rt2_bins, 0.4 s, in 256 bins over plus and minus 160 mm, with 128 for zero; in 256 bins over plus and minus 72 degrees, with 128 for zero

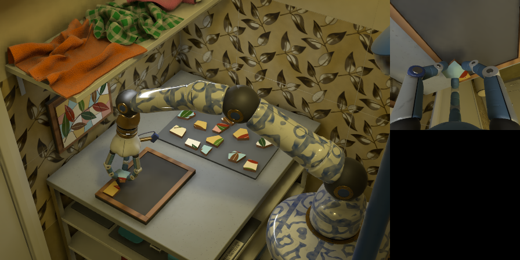R 658 184 55, 7 16 -99, -48 87 10, 32, tips 0 -24 146, 20 12 146, -21 12 146. Base. Camera -162 1028 1206, 42 -63 -65, -84 -55 -1

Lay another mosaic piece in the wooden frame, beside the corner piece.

0 128 129 127 128 128 129 225 128 127 128 130 129 128 128 129 129 128 128 128
